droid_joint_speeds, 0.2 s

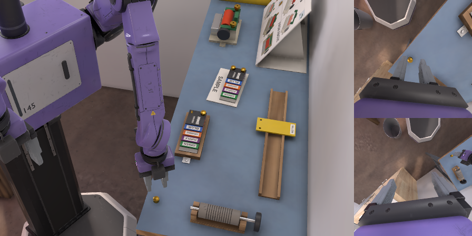R joints 151 59 65 119 -6 -127 102, 361 -223 392, 0 0 -100, 0 100 0, 94. L joints 140 -11 20 118 -7 -25 11, 398 103 60, -1 1 -100, 50 86 0, 34. Torso joints 778. Base. Camera 905 -367 1018, -47 52 -71, 74 67 0

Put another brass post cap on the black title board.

[0.00, -0.01, 0.00, 0.00, 0.00, 0.01, 0.00, 0.00, -0.10, -0.15, 0.02, -0.16, 0.17, -0.01, 0.23, 0.64, 0.000, 0.000, 0.000, 0.00]
